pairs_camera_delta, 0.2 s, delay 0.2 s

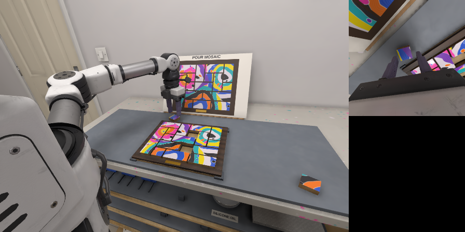R 1 -20 744, 9 89 45, 68 27 -68, 48. Base. Camera 389, -9 -88 -47

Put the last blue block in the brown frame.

position x=-2 y=+2 z=+5 rotation rx=+0.2 ry=-2.2 rz=-0.7 | base forward=+0 left=+0 turn_left=+0.0
